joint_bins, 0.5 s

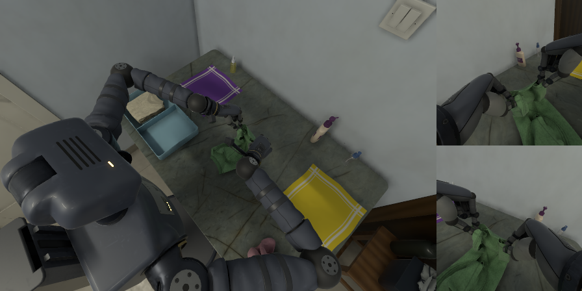R joints 78 37 -90 122 27 -68 101, 530 -16 139, 22 37 -90, 97 0 23, 0, tips 16 41 124, 16 53 126, 7 45 63, -10 43 56, -22 42 51. L joints 80 54 -92 118 43 -39 75, 541 87 138, 12 -43 -90, -94 25 -24, 0, tips 17 -39 124, 16 -52 126, 6 -45 63, -10 -43 56, -22 -42 51. Torso joints 602. Base. Camera 190 -210 876, 27 35 -90, 76 -65 -2

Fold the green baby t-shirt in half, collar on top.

116 122 118 160 92 91 153 0 128 128 128 128 128 128 128 128 128 128 128 128 128 128 128 104 150 136 162 86 127 149 0 128 128 128 128 128 128 128 128 128 128 128 128 128 128 128 127 128 128 128
